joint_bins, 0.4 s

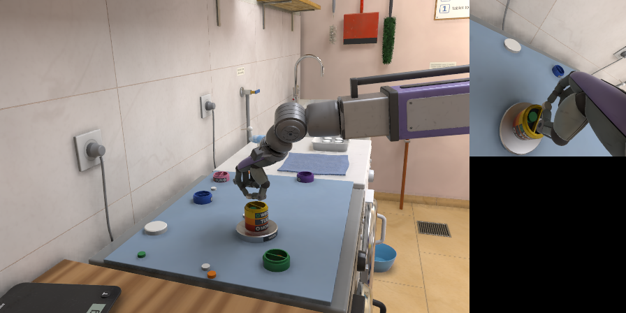R joints -26 84 66 -27 -57 47, 652 232 946, 0 0 -100, 98 -21 1, 0, tips 17 33 104, 18 63 105, 7 35 80, -8 30 73, -18 31 65. Torso joints 699. Base. Camera 162 930 1307, 58 -76 -28, -80 -60 -4

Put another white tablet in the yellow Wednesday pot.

130 126 112 133 134 118 1 128 128 128 128 128 128 128 128 128 128 128 128 128 128 128 128 128 128 128
